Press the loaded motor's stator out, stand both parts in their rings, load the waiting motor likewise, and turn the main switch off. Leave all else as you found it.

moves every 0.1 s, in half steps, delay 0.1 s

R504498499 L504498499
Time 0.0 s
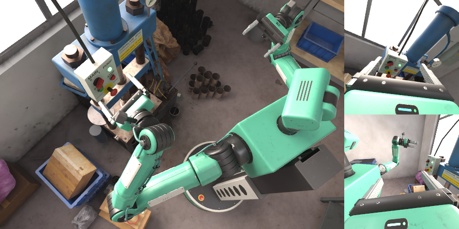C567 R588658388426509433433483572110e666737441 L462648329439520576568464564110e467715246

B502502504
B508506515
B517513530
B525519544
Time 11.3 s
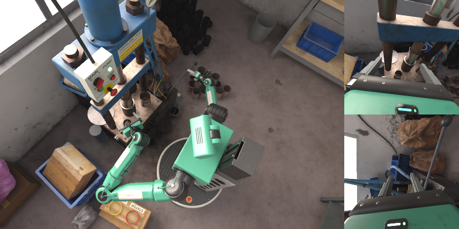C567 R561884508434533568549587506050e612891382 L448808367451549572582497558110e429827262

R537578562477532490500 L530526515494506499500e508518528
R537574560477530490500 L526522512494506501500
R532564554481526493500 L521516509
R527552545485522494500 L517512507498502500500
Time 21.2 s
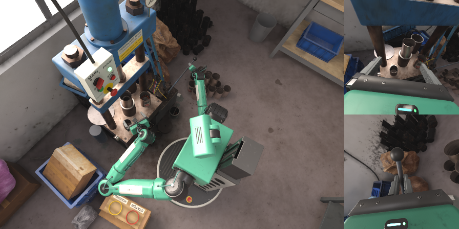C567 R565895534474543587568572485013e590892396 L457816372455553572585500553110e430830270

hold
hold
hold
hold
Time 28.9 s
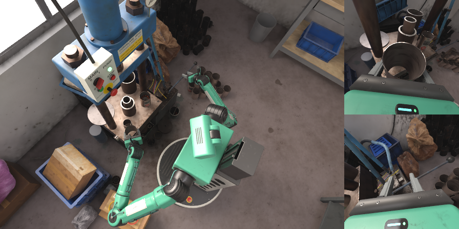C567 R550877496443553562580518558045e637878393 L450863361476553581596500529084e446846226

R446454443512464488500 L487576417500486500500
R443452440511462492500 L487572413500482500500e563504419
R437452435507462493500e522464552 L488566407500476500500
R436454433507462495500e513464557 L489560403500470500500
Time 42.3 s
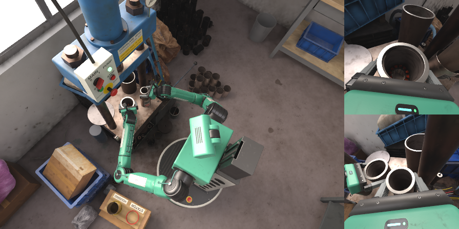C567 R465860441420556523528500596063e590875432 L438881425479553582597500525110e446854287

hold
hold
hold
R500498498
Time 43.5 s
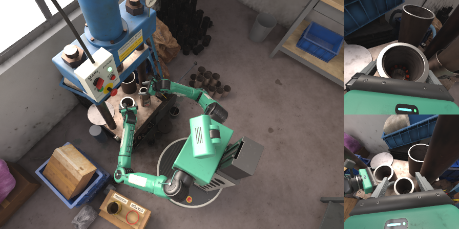C567 R463844439424563517519497598078e577867441 L438881425479553582597500525110e446854287

R456506481504472474500
R456508481504472474500
R456510481504472474500
R456510481504472474500
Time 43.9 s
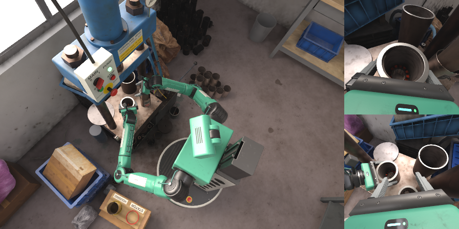C567 R453846435435576505498492600078e564859446 L438881425479553582597500525110e446854287

R458510483504472474500
R458510483504472474500
R460514484504472474500
R462516484504472474500
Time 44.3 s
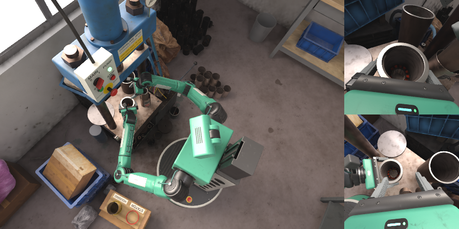C567 R444849432450587496476491597078e549851446 L438881425479553582597500525110e446854287

R466520487504474474500
R468522487504474474500
R470526487504474474500
R471526489504474476500e441474479
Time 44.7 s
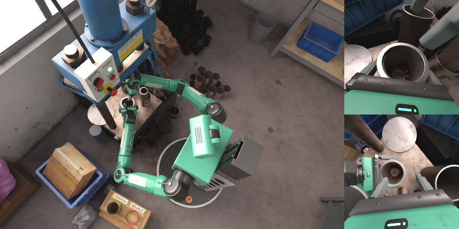C567 R438854429467594491458494591078e540846445 L438881425479553582597500525110e446854287

R475526490503476478500
R481522491503480482500
R487516494504486488500
R492510497503492492500e484480498
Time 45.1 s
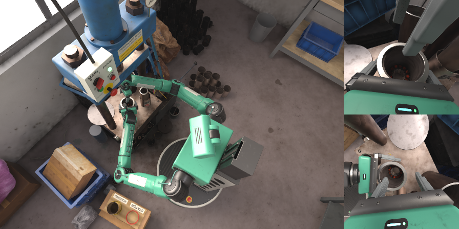C567 R433859428483598489444499583078e529841441 L438881425479553582597500525110e446854287

R496504497501496496500
hold
hold
hold
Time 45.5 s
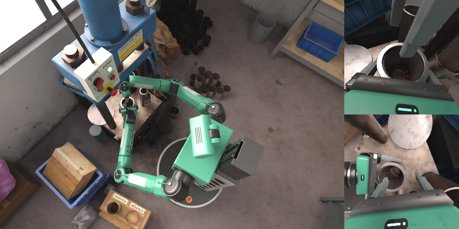C567 R432861428486598489441500581078e527838441 L438881425479553582597500525110e447854287

R497516504500500500460
R494536509500500500460
R495552507500500500467
R499558504
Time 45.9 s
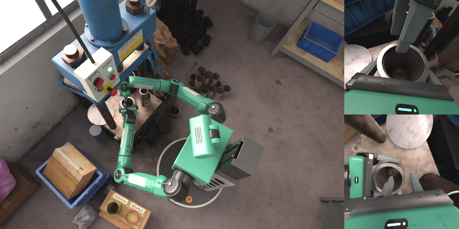C567 R431866429486598489441500581037e528839440 L438881425479553582597500525110e447854287

R500550500
R500534500
R500514498
R502504498
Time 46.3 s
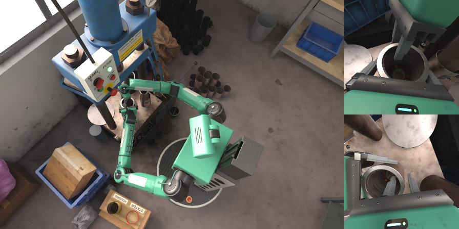C567 R431876429486598489441501581034e529843439 L438880425479553582597500525110e447854287

hold
hold
R500496498500500500466 L500498498500500500460
L500498498500500500460
L500498498500500500460
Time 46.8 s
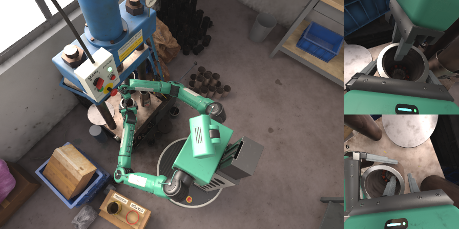C567 R431875429486598489441501581016e530843439 L438881425479553582597500525107e447854287

R500498500 L500498498500500500490
R500496500 L500496498500498500490
R500486498498506500500 L500486498496498499490
R503476496496506499500 L503476496494498499500
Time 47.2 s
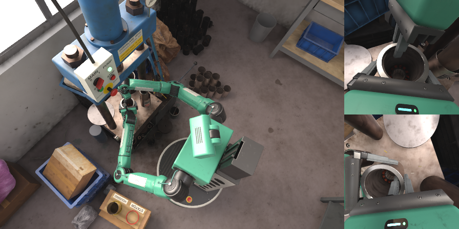C567 R431875429486598489439501579015e529843439 L438880425479553582597500524107e446854287

R514472490 L514472490e500500502
R527470482 L527470482500496500500
R545472471494504499500 L547470471
R558464465e532522505 L560474463
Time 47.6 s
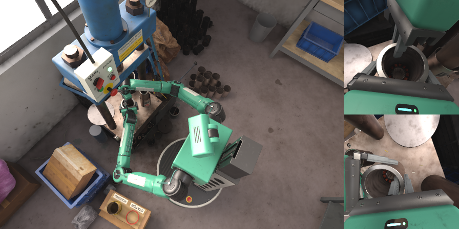C567 R434874427486598490440500580015e533845441 L441880423479557580597502524107e446854286

R565468462e536528504 L566470456
R563472461e540512516 L564474455
R558482465e540498527 L561482459
R551484470e535498522 L554484464
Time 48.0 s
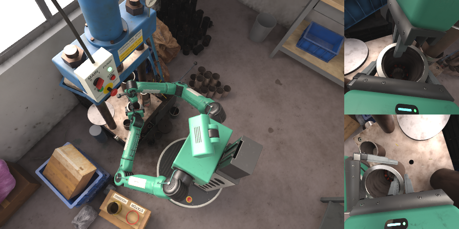C567 R446872420486598489441501580015e540849443 L452877416479557579597502525107e448857282

R540478478e524496516 L541480472
R527468486e513484518 L527470480
R511446494e500460526 L514448488
R504426499e491440533 L507428491
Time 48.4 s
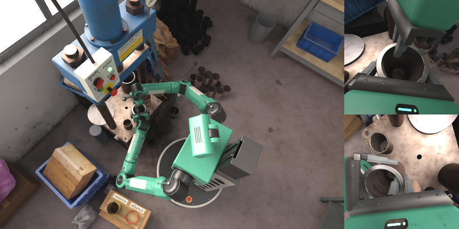C567 R454871415486598489441501581015e546848447 L461876411479557579597501525107e449860279

R500412500e487434532 L503414494
R500414500e487434528 L503418494
R498428502e489450519 L503430494
R498444502e492468511 L503448494
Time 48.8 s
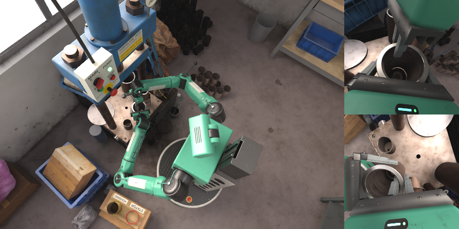C567 R455857415487598488441502580015e543833454 L461862411479557580597501525107e445854282

R500466500e495488503 L503470494
Re498496502 L503480494
R500480500 L503484492
L503484492502498498500
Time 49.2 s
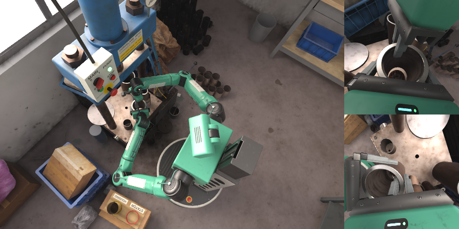C567 R455854415487598489441501580015e543831455 L461859411479557580597501525107e445853283

hold
hold
R484482510 L487486504
R466482523 L469486515
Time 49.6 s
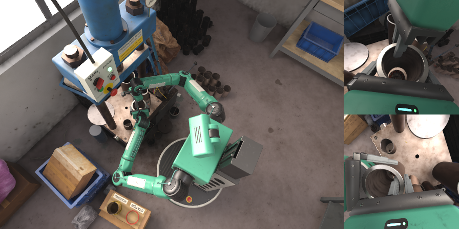C567 R455854415487598488440502580015e543831455 L461858411479557580597501525107e445853283

R441482537494504501500 L447484530500498500500e493486519
R430484546492504501500 L433484540e492480527
R425482551 L428482543e491472531
R430482546494502499500 L433484540502498498500e491472529
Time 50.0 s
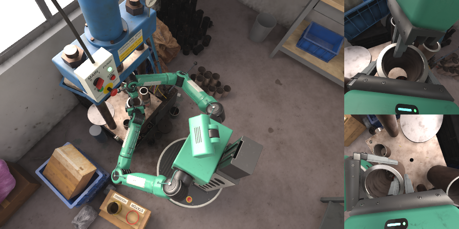C567 R444854422487598487441503580015e537829453 L451859418480558579597501524107e443850287

R444490536 L447492530500496498500e496480526
R459504526 L462506520e501492518
R479526515494504499500 L480526509
R491544505 L494544499
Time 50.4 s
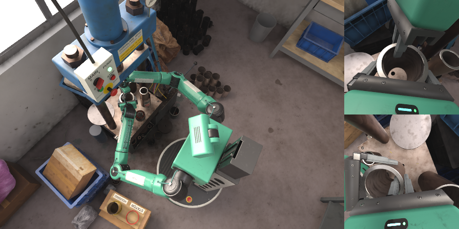C567 R431857431487598486440504580015e528826448 L437862427480559578597501524107e443846292

R500550498 L501550494
R502542498 L503544492502498498500
R505528497 L505528493
R505516497 L505516493
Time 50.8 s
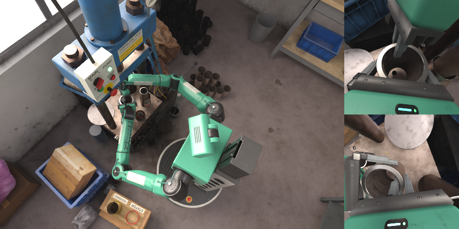C567 R430871431487598485440504580015e530831447 L437876427480559578597501524107e445851291

R502506498 L503508494
R502504498 L503504494
L503496494
R505488497
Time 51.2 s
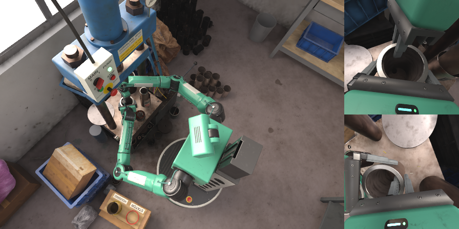C567 R430875431488598485440504580015e530833446 L437880427480559578597501524107e446852291

hold
hold
R503500496496504499519 L502498498502498498510
hold
hold
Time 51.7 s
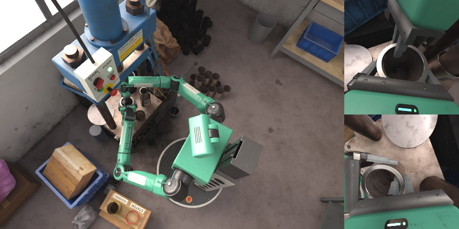C567 R430875431487598486441504580021e530833446 L437879427480558579597500524110e446852291

L501510494498498500500
R500492498498500500500 L504508486
R502470498 L507502471
R504446499 L516500450e499518457
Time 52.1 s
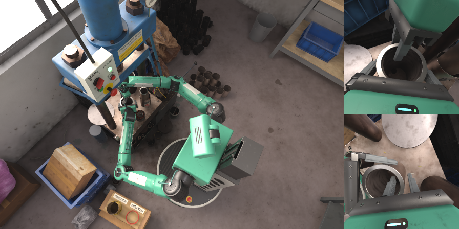C567 R430874431487598484442506581034e530832446 L437880426480558579597500525110e446853289

R507430497500502502500 L525498429e500522437
R517430497499506504500 L541500419e503524430
R533436493498510510500 L557500420e509528431
R552448490499516516500 L570506430e517532442
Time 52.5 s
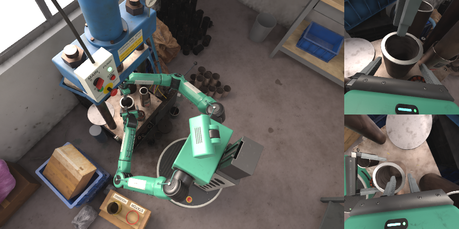C567 R431863431485598484443505582034e531829448 L442880413480558579597500525110e446857278

R569456489499522522500 L577510437500502500500e522532449
R575456487498526524500 L573508445e525530457
R577458486496526524500 L562508453
R571460487496524524500 L546504465
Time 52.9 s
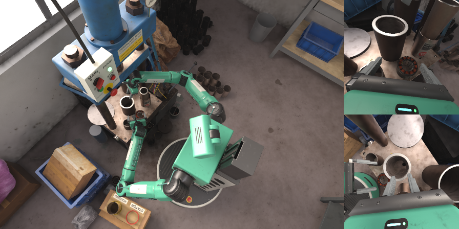C567 R447852428467593487458498591034e552833459 L459881399480558579597500524110e452865265

R562466490497520520500 L532504477
R546472491498516514500 L519500485502500500500
R531480495498512510500 L509500493
R519488495499506506500
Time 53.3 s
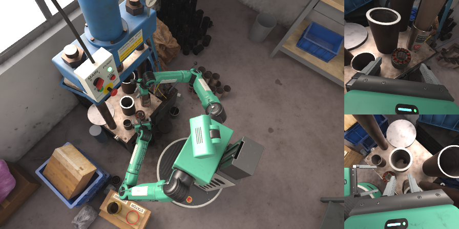C567 R458846427454588490470495595034e564833462 L465882395480558579597500524110e454866263

hold
hold
hold
hold
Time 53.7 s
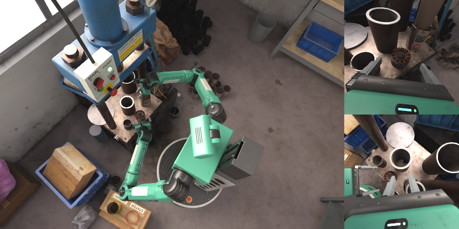C567 R460845426451587491473495596034e567834462 L465882395480557580597500524110e454867262

hold
L500496498
hold
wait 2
R514498500501506504540 L498512510500500500490
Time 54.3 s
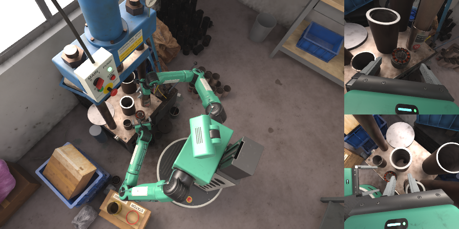C567 R460845426451587491473495596034e567833462 L465882395480557580597500524110e454866262

R530500501500512510540 L494528525
R552502502499516516540 L491544543
R564502502499522522540 L488556553
R572502503498524524525 L488556553
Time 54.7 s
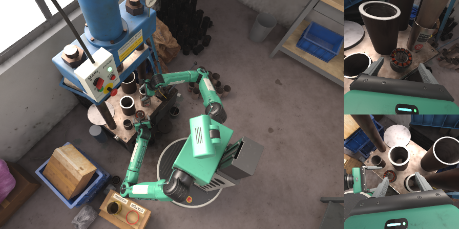C567 R468845427444582496483493598086e575834463 L463890401480557579597500524100e455868266

R572502503498524524500 L487550545e518512537
R566502502499522522500e600490495 L491536531e516510527
R555500500497518518500 L495524519e509506518
R538500500498512512500 L498510510e504502511
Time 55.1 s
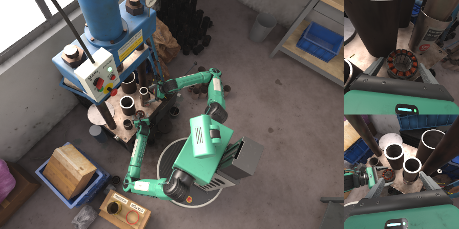C567 R482846428431572505501494600100e599833464 L461899410480557579597500524100e458870274

R526500500499508508500 Le501500504
L500498498
R504498499
hold
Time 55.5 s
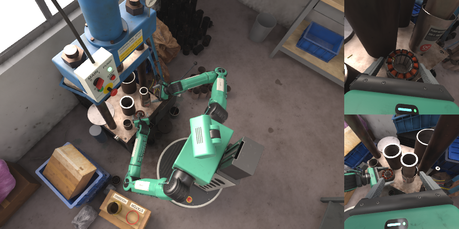C567 R486846429427568508506495600100e608830463 L461900411480557579597500524100e459870275

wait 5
L500498498500500500460
L500498498500500500460
L500498498500500500460
L500498498500500500460
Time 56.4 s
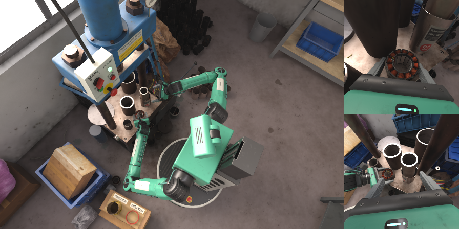C567 R487846429428568508506495600100e608830463 L461900411480558579597500524078e459870275

L500498498500500500490
L500498498500500500490
R500502498502502502500 L500486498500500500490
R502508502501506504500 L500468498
R503514505499508506500 L503444494
R503514507498510510500 L504426486
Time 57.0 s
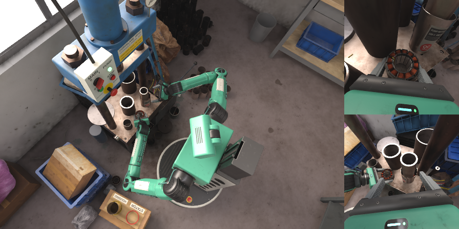C567 R486848429427567509508495600100e609830463 L461899410480558579597500524078e458870275

R503520509500510512500 L507430467502502500500e483486477
R502526510500512512500 L510450447e489494456
R502532510500514514500 L514476425502502500500
R502540510500516514500 L517496407502504500500
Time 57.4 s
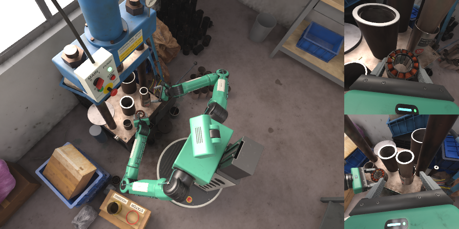C567 R487852431423562515516497599100e613832461 L462887404481558579597500524078e454867271

R502548510500514512500 L519506394502504500500
R501550508500510512500e520560461 L519510390502504500500
R501548504499508508500e522592437 L520510388
R504546503499506504500e519606420 L519512390502500500500
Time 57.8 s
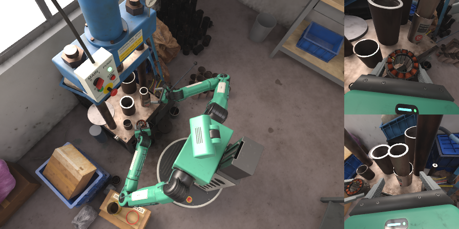C567 R487862434419554522525499597100e618840455 L466889384483558580598500521078e454866250

R504538501e514594421 L517512389502496500500
R502532500e509574433 L513514389502492500500
R502524500e504554446 L509514388502488500500
R502520498e502538460 L509518388502484500500
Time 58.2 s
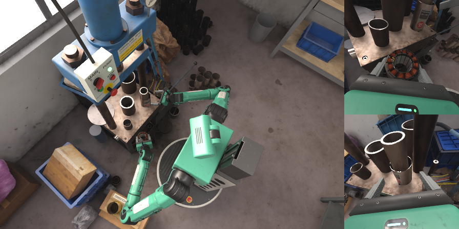C567 R487872434419553523528500596100e622862437 L469893358480558579597500525078e463862221

R502514498e500524474 L507520390502480500500
L505520389502476500500
R500500500 L501522389502472500500e575468407
L500524387500468500500
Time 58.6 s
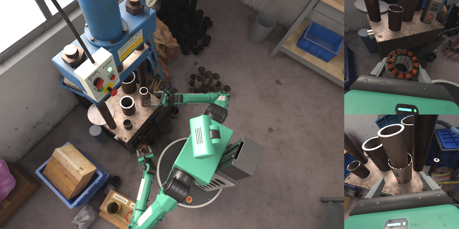C567 R487874434419553524528500596100e623865434 L471899334468557575592500539078e477856200

L498526386500464500500
L497526388502462500500
L498526386502462500500
L498526386500462500500
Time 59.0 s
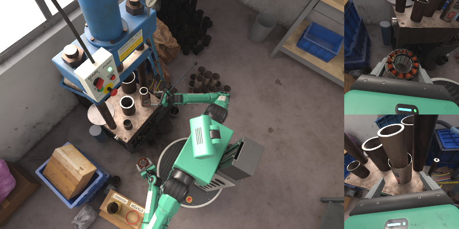C567 R487874434419553524528500596100e622865434 L470904314452558566581500558078e488850188

L498528384500462502500
L500528385500462502500
L500528385500462500500
L500526387500462500500
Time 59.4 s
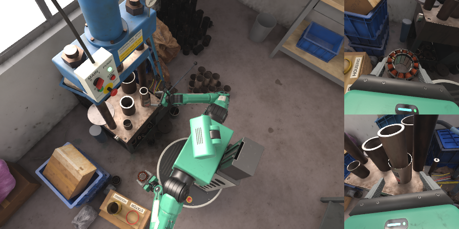C567 R487874434419553524528500596100e622865434 L470911290436558551563500578078e497840178

L500524395500466502500
L500520409500470502500
L501514427500476502500
L502508448500484502500
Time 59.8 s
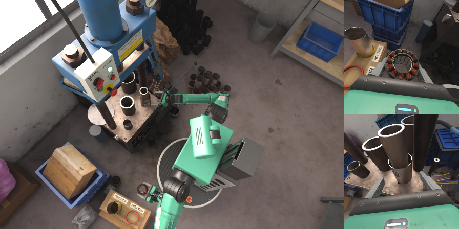C567 R487874434419553524528500596100e622865434 L470917269426558534542500591078e500833174

L503502468500490502500
hold
hold
hold
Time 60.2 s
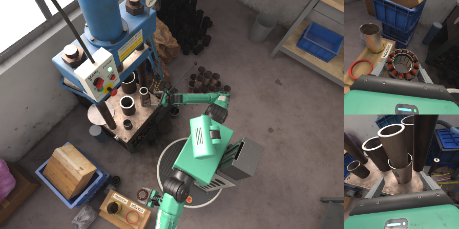C567 R487874434419553524528500596100e622865434 L470919261423557528534500594078e501831173

hold
hold
R502498500
hold
R502498502
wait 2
R494504501 L493502481
R483510503 L484510461
R477514506 L471522437
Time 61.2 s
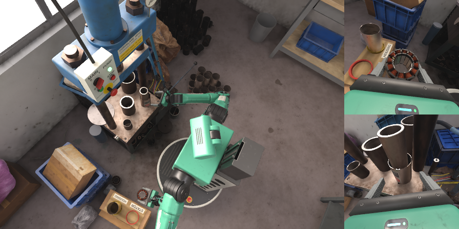C567 R486875435419553524528500596100e621866433 L469920259423557528534500594078e499829172

R474516510 L464530419
R470520509e470524487 L460536407
R464524513e462530482 L458536404
R462526512e462528482 L458534404
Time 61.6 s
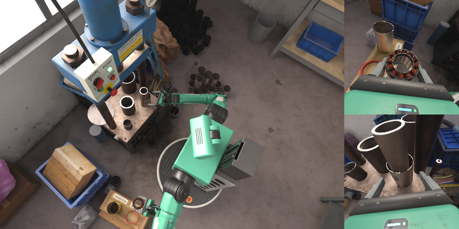C567 R480879437419553524528500596100e614871431 L461928242423557529535500594078e493821172

R464524513e462524484 L459534411
R468522511e466522485 L467538428
R472518510e470518487 L476544446
R476514508e475514490 L489546470
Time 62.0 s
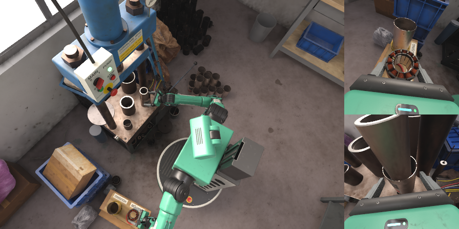C567 R472884439419553524528500596100e607875428 L453937225423558529535500594078e493821172

R481512507e479510493 L498542488
R487510506e485508494 L502532498
R489508504 L502524500
L502520500
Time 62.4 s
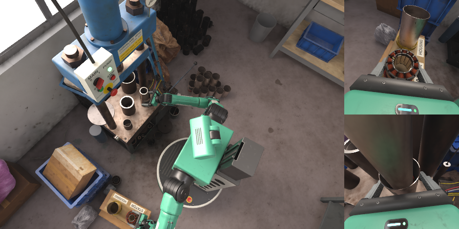C567 R468887440419553524528500596100e604877427 L452946222423558528534500594078e497828173

L502516500
L502506500
hold
hold
